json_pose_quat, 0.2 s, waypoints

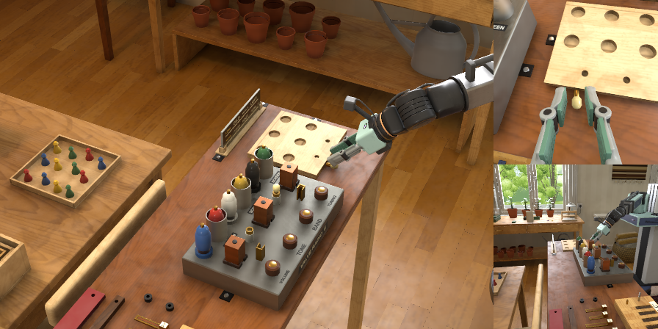R 599 447 42, 69 14 -71, 20 -98 0, 24. Base. Camera 142 1767 1204, 35 -67 -65, -89 -46 -1
{"arm": {"position": [0.599, 0.447, 0.042], "rotation": [0.037, -0.919, -0.094, -0.381], "gripper": 0.024}, "base": [0.000, 0.000, 0.000]}

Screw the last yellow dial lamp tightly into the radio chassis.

{"arm": {"position": [0.601, 0.447, 0.024], "rotation": [0.036, -0.919, -0.094, -0.381]}}
